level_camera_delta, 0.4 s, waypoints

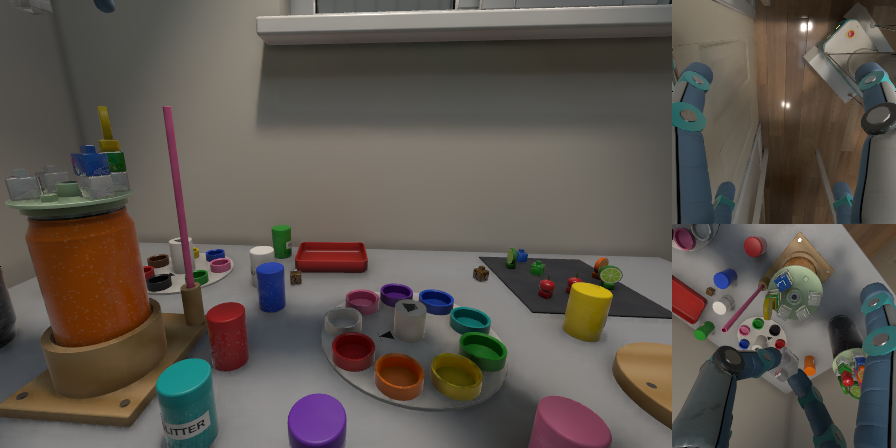R -230 -111 263, 2 99 17, -99 0 11, 12, tips 0 -12 122, 76 0 122, 0 13 122, -76 0 121. L -406 -107 -40, 0 100 0, 74 0 67, 126, tips 0 73 123, 73 0 123, 0 -73 123, -73 0 123. Base. Head -42 16. Camera 233, 0 28 96, 100 0 0

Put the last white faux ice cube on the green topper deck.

R504582468501479500489t500519487i500500500m500472480r500500500 L500500500 B500500500
